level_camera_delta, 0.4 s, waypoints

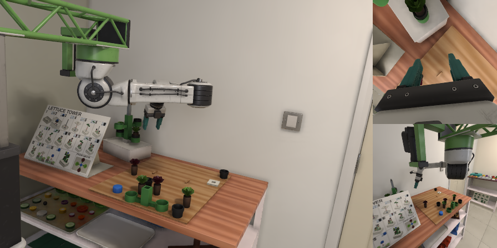R -147 348 1454, -16 94 31, 89 0 46, 61. Base. Camera 570, 2 21 98, 100 -10 0

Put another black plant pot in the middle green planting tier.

R520552359489508495500 B500500500
